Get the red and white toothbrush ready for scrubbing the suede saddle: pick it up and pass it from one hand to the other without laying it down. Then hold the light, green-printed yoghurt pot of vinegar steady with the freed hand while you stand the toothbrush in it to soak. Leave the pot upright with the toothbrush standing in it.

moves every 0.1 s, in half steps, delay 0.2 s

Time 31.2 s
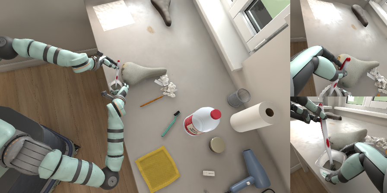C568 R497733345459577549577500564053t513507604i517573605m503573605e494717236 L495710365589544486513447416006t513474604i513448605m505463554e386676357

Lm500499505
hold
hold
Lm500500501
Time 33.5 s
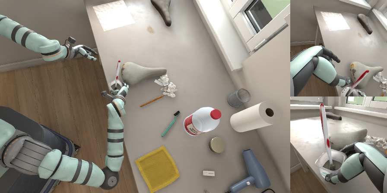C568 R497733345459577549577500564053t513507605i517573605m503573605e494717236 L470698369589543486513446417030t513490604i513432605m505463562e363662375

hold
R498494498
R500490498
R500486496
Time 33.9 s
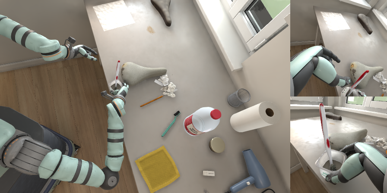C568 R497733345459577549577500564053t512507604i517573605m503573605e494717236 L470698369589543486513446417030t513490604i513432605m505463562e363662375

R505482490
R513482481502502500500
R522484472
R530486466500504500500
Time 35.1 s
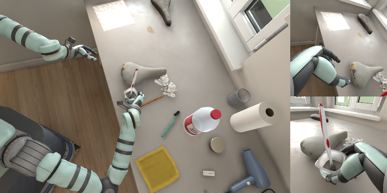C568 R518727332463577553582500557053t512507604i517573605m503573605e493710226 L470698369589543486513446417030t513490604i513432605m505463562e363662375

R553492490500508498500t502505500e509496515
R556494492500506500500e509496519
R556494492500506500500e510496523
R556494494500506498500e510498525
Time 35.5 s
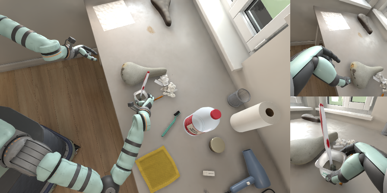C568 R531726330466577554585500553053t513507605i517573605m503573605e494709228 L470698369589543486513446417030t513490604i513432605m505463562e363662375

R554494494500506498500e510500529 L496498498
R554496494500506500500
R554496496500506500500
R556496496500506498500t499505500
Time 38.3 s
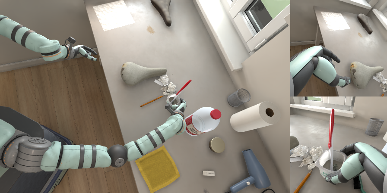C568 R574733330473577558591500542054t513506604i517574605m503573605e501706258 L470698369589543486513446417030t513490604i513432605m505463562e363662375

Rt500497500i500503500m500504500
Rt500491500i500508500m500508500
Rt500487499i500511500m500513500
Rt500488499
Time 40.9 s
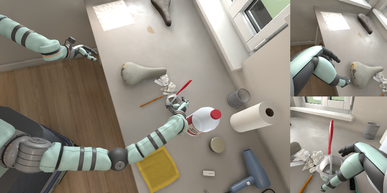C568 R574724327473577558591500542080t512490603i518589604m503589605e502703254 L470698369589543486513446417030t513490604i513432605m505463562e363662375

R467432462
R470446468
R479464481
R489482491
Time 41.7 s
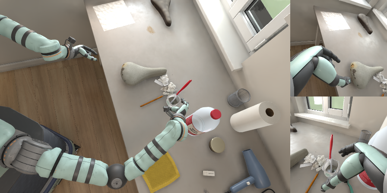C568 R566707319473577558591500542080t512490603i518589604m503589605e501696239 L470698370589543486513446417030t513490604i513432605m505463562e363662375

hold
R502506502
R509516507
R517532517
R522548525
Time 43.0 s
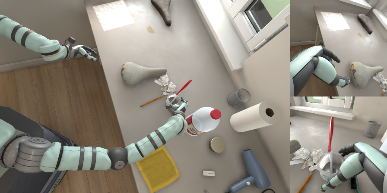C568 R574729328473577558591500542080t512490603i518589604m503589605e502704255 L469698369589543486513446417030t513490604i513432605m505463562e363662375

R498506500
R496500500
hold
hold
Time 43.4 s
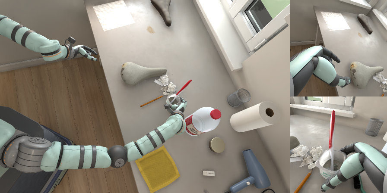C568 R574733330473577558591500542080t512490603i518589604m503589605e501706257 L470698369589543486513446417030t513490604i513432605m505463562e363662375

Rt500506501i500494501m501497500
Rt500512501i500488501m501492500
Rt500514501i500486501m500488500
Rt500512500i500488500m500488500
Rt500510500i500491500m500488500
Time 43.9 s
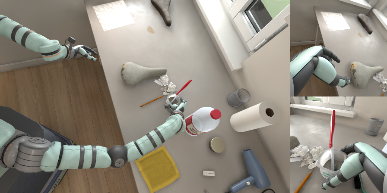C568 R574733330473577558591500542075t513496605i518582605m504585605e501706257 L470698369589543486513446417030t513490604i513432605m505463562e363662375

Rt500501500i500501500m500501500
Rt501503500i500498500m500503500
hold
Rt500505500i500495500m500498500
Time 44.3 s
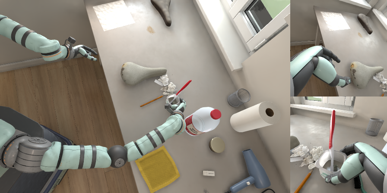C568 R574733330473577558591500542056t512505605i518574605m504573605e501706257 L470698369589543486513446417030t513490604i513432605m505463562e363662375

Rt500505500
hold
Rt500505500i500495500m500498500
hold
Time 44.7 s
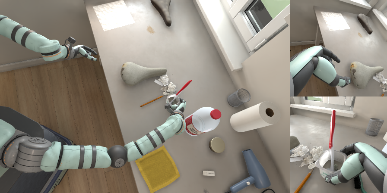C568 R574733330473577558591500542055t513506604i518573605m504575605e501706257 L470698369589543486513446417030t513490604i513432605m505463562e363662375

Rt501506500
hold
hold
hold
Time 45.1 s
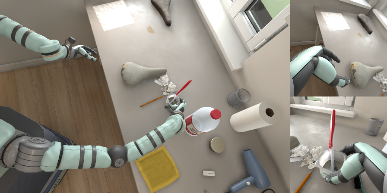C568 R574733330473577558591500542054t512506604i518573605m504574605e501706257 L470698369589543486513446417030t513490604i513432605m505463562e363662375

R496494498
R496490498
R496486498
R494476496
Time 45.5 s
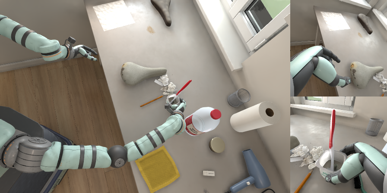C568 R574733330473577558591500542054t513507604i518573605m504574605e501706257 L470698369589543486513446417030t513490604i513432605m505463562e363662375

R492468495
R484470493
R476474494500498500500
R464482494500494500500
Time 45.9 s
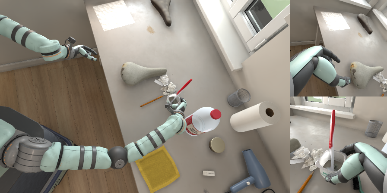C568 R574729329473577558591500542054t513507604i518573605m504574605e501704255 L470698369589543486513446417030t513490604i513432605m505463562e363662375

R452488495500492500500
R441492494500490500500
R435494494500488500500
R434494496502482500500
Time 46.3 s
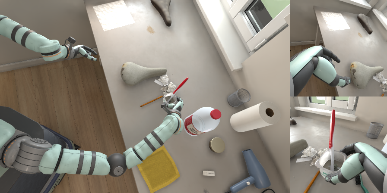C568 R566726329472577557589500545054t513507604i518573605m504574605e501705247 L470698369589543486513446417030t513490604i513432605m505463562e363662375

R434494500502476502500
R434496502500474502500
R434496502500472500500 Lt500496500i500503500
R434496500500470500500 Lt500494500i500505500
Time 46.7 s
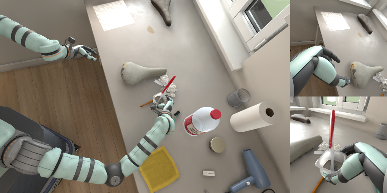C568 R552725328465577553583500556054t513507604i518573605m504574605e498707239 L469698369589543486513446417030t513490604i513432605m505463562e363662375

R434496502500470500500 L498496498i500505500
R436498504500466500500 L502500498502504496500t500496500i500504500
R438500508500462502500 L506506496501510492500t500499500i500502500
R441500510500462502500 L510514493499518488500t500497500i500505500
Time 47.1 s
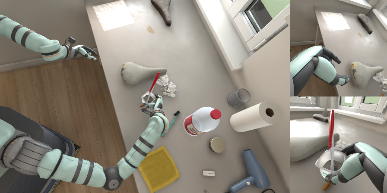C568 R538726328455577544570500572054t513507604i518573605m504574605e497709236 L470698369589543486513446417023t513486604i513436605m505463562e363662375

R441500510502462500500 L514520493499524484500t501489499i501512498m500500498
R441500510502460500500 L520522493501528480500t500500501i500499500m500500501
R443502510500460500500 L521526491501530478500t500503500m500500501
R447504516500462500500 L521526489501530478500
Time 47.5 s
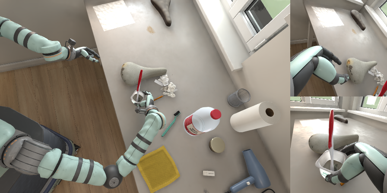C568 R525727330444577530547500588054t513507604i518573605m504574605e497710238 L473701368590536475498446416016t513481604i513442605m505463562e361669377

R449506519500464502500 L521526489501530478500
R453506519500464502500 L521526489501532478500t500501500
R459506519500468500500 L521524491501530480500
R467506514500476500500 L518520493499524482500
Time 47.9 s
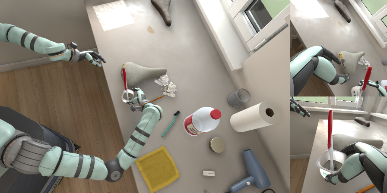C568 R513728333438577513520500598054t513507604i518573605m504574605e498711244 L478707365586522455471449419021t513484604i513438605m505463563e360682378

R476508508500482500500 L512514493499516486500
R486508503 L504506494501508492500
R494506500
R498502500 L498496496500502500500
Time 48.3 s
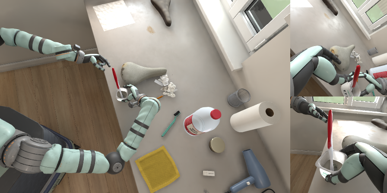C568 R506731336436577500500500600054t513507604i518573605m504574605e498712251 L482712363579511439450454427021t513484604i513438605m505463563e363687376

R498500500
hold
hold
hold
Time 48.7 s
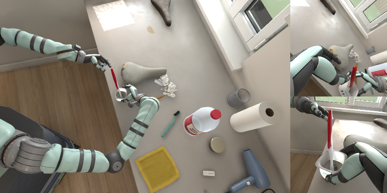C568 R506733336436577499499500600054t513507604i518573605m504574605e498713252 L483712363577511438448455428021t513484604i513438605m505463563e364686376

hold
hold
L494498494
R498496498
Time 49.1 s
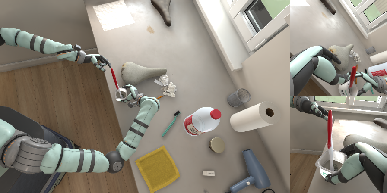C568 R506733336436577499499500600054t513507604i518573605m504574605e498713252 L483712363577511438448455428021t513484604i513438605m505463563e364686376

hold
L496496496
hold
R498496498 L497496492
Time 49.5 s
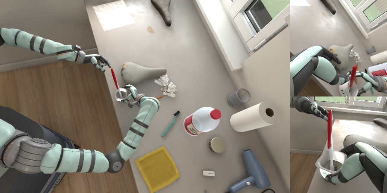C568 R506733336436577499499500600054t513507604i518573605m504574605e498713251 L483712363577511438448455428021t513484604i513438605m505463563e363687376

L505498482500496498500
L512500469502492496500
L520502465502490494500
R498494498 L524500466502490494500
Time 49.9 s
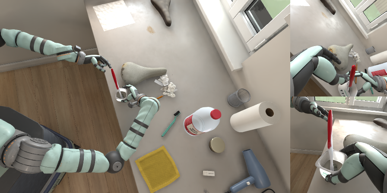C568 R506733336436577499499500600054t513507604i518573605m504574605e498713251 L483712361578511439449455427021t513484604i513438605m505463563e364689375

Re499508510 L522500472
L519500479
L513498487
L506496494
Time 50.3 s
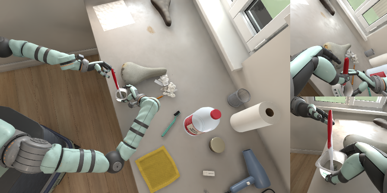C568 R506733336436577499499500600054t513507604i518573605m504574605e498714252 L489713355582509443452457423021t513484604i513438605m505463563e368699370

hold
L496496498
Lt500497500i500503500
Lt500495500i500505500
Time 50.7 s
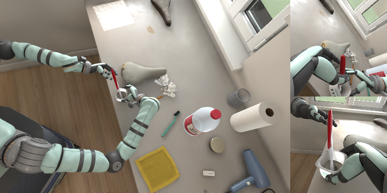C568 R506733336436577499499500600054t513507604i518573605m504574605e498714252 L491713353582509443452457423021t513484604i513438605m505463563e371699368

Li500505500
Lt500496500i500505500
Lt500496500i500505500
Li500505500
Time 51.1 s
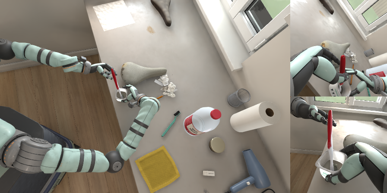C568 R506733336436577499499500600054t513507604i518573605m504574605e498714252 L491713353582509443452457423015t513480604i513442605m505463563e371699368

Lt500496500i500505500
Li500505500
Lt500496500i501505500
Lt500496500i501506500
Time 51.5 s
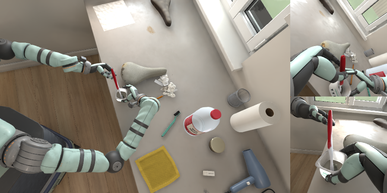C568 R506733336436577499499500600054t513507604i518573605m504574605e498714252 L491713353582509444452457423009t513477604i513447606m505463563e371699368

Lt500496500i501506500
Lt499496500i500506499
Lt500496499m500500499
Lt501490497i502510496m500500498
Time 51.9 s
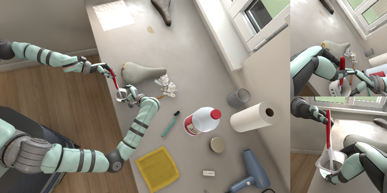C568 R506733336436577499499500600054t513507604i518573605m504574605e498714252 L491713353582509444452457423002t513473605i514453606m505463563e371699368

Lt502484494i503515493m500500497
Lt502484494i503515493m500500497
Lt502483494i502517493m500500497
Lm500500497
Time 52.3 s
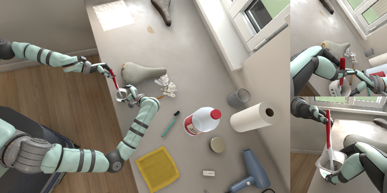C568 R506733336436577499499500600054t513507604i518573605m504574605e498714252 L491713353582509443452457423000t513472604i515455606m505463561e371699368

Li500518492
Li502518492m500500497
hold
hold
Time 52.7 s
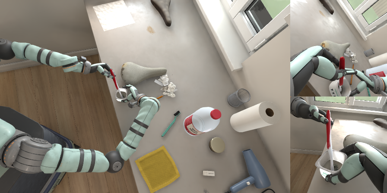C568 R506733336436577499499500600054t513507604i518573605m504573605e498714252 L491713353582509443452457423000t512471604i513454606m505463557e371699368

Lm500500498
hold
L498496500
Lt504484494m500499499
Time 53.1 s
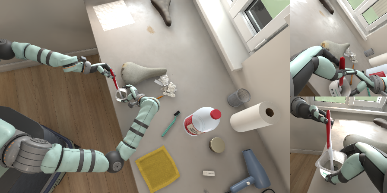C568 R506733336436577499499500600054t513507604i518573605m504573605e498714252 L491713353582509443452457423000t512471604i514454606m505463555e371699368

hold
hold
Le504492500
Le504482502
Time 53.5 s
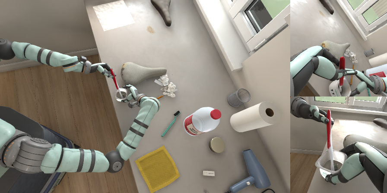C568 R506733336436577499499500600054t513507604i518573605m504573605e498714252 L491713354582509444452457423000t513471604i514454606m505462553e371699368

Le504476504
L498492496504500502500
R498496498500504500500 L497488492506500504500
R498496496500508500500 L501482488513500509500
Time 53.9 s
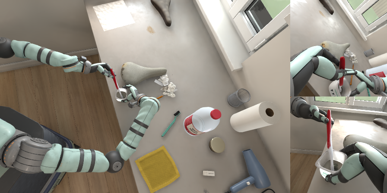C568 R506733336436577499499500600054t513507604i518573605m504573605e498714252 L491713354582509444452458423000t513471604i514454606m505462553e371696369

R496496496500512500500 L505472484521500513500
R498494496500518500500 L509466477527500516500
R498494494500520500500 L510462473531502518500
R496496494502522500500 L508464471533504516500
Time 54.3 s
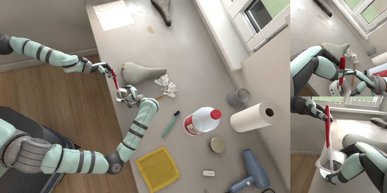C568 R506733336436577503505500600054t513507604i518573605m504573605e497715249 L492710352581519445454462419000t513471604i514454606m505462553e373688369

R496496496502522500500 L506468474533508510500
R496496496500520500500 L501478478528516502500
R498496496500520500500 L495488482524522494500
R496496496500522500500 L491494489519526489500
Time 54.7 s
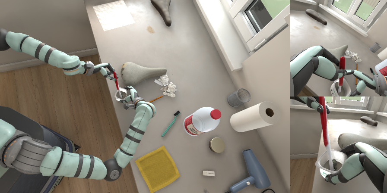C568 R506732335437577514521500598054t513507604i518573605m504573605e496716243 L495704346576541450455478414000t513471604i514454606m505462553e379673364

R496496496500522500500 L489496491517530485500
R496496494500520500500 L487498493517530483500
R496496494500520500500i499495500 L489498491517530485500
R496496496500520500500 L491496489517530487500
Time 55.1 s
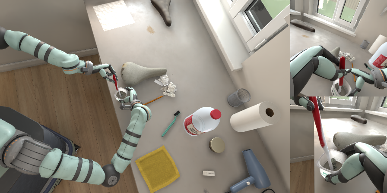C568 R506733335440577523537500593054t513507604i518573605m504573605e494717238 L494703343569544443438495422000t513471604i514454606m505462553e377673366

R496496496500520500500 L491496491519530489500
R496496496500522500500 L491498491519530489500
R496494496500522500500e491508489 L491498489521530491500
R496496494500520500500 L493496488522530493500
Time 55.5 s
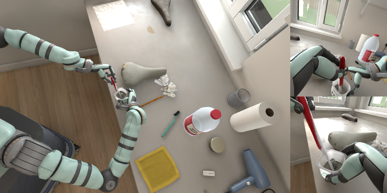C568 R505733335445577532551500586054t513507604i517573605m503573605e493717233 L492703341559546434422512439000t513471604i514454606m505462553e377672367

R496496494500520500500 L495494486522530493500
R496496496500522498500 L495496486522530495500
R496496498500520498500 L495496486522530497500
R496496498500516500500 L489502487521526491500t504484494
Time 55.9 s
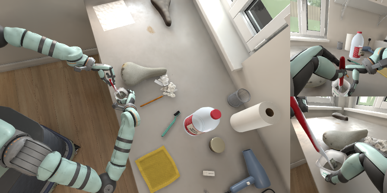C568 R505732334451577541564500577054t513507604i517573605m503573605e491717229 L491704339547554430412526461000t513471604i514454606m505462553e380666362

R496496496500512500500 L481512487519520483500
R496496498500508500500 L478518493513512477500
L478520497505506478500
L484514499501502484500
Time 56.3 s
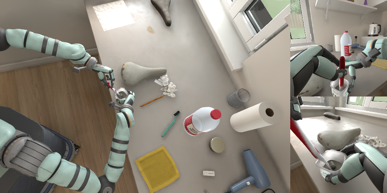C568 R505732334457577547573500568054t513507604i517573605m503573605e490718227 L489705336538562431409537484000t514471604i514454606m505462553e382667360

L490508499501500490500
L494502496
hold
hold
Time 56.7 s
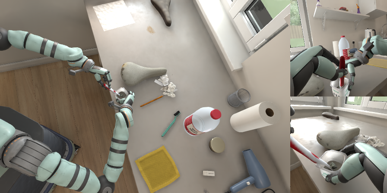C568 R505732334457577547574500567053t512507604i517573605m503574605e490718227 L487709336544559432414549487000t515471604i515454606m505462553e378675365

L496502498500500496500
L496504498500502494500
R496496498 L494508498501504492500
L494510496501504490500
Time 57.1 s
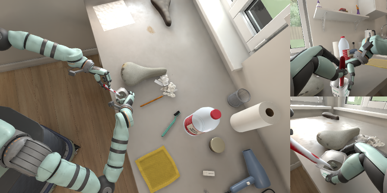C568 R505732334457577548574500567053t512507604i517573605m503574605e490718227 L486709336545558432415551487000t515471604i515454606m505462553e378676366

L496506496501502492500
hold
Lt500484494
L498502498500500500500
